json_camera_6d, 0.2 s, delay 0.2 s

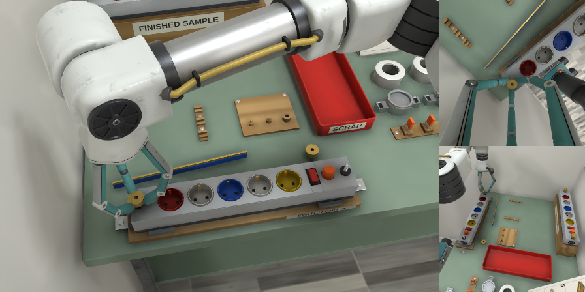R -128 80 654, 2 60 80, 49 69 -53, 18, tips 0 -14 199, 13 8 199, -14 7 199. Camera 645, -2 -59 -80
{"arm": {"position": [-0.128, 0.080, 0.654], "rotation": [0.871, -0.405, 0.280, 0.492, 0.693, -0.528], "gripper": 0.018, "thumb": [0.000, -0.014, 0.199], "index": [0.013, 0.008, 0.199], "middle": [-0.014, 0.007, 0.199]}}

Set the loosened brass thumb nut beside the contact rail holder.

{"arm": {"position": [-0.128, 0.079, 0.653], "rotation": [0.077, -0.802, 0.593, 0.997, 0.051, -0.061], "gripper": 0.003, "thumb": [0.000, -0.004, 0.196], "index": [0.002, -0.002, 0.194], "middle": [0.001, 0.001, 0.194]}}
